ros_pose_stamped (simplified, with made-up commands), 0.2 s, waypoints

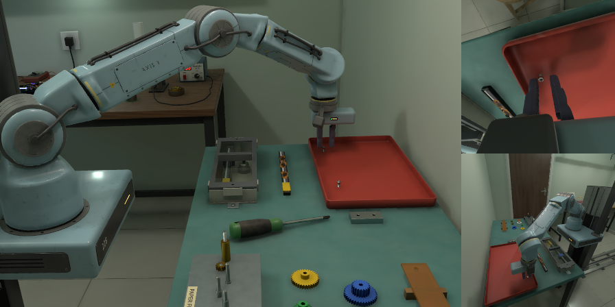R 642 367 31, 0 0 -100, 100 -2 0, 18. Base. Camera 481 -853 498, -6 93 -37, 100 4 -5
pose: {position: {x: 0.6422, y: 0.3671, z: 0.0312}, orientation: {x: -0.712, y: -0.702, z: 0.001, w: 0.002}}
gripper: {position: 0.0177}
base: {forward: 0.0000, left: 0.0000, turn_left: 0.000}

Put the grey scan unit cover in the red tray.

pose: {position: {x: 0.6270, y: 0.3607, z: 0.0742}, orientation: {x: -0.787, y: -0.617, z: -0.012, w: 0.007}}
gripper: {position: 0.0297}
